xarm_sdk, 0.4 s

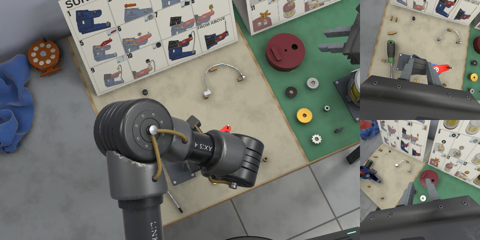R 569 -332 213, 50 50 -71, 71 -71 0, 30. L 460 34 155, 50 2 -87, 3 -100 0, 33. Base. Camera 152 192 1372, 29 -10 -95, -36 -93 -1
right.set_servo_cartesian([568.8, -332.0, 213.5, -179.8, -45.1, 44.9])
right.set_gripper_position(236)
left.set_servo_cartesian([459.6, 33.9, 155.3, -179.9, -29.9, 1.7])
left.set_gripper_position(253)
base.move(0.0, 0.0, 0.0)

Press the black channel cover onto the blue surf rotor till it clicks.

right.set_servo_cartesian([569.2, -331.8, 213.4, -179.8, -45.1, 44.9])
left.set_servo_cartesian([459.7, 33.6, 141.9, -180.0, -29.6, 1.7])
left.set_gripper_position(3)
base.move(-0.1, 0.0, 0.0)
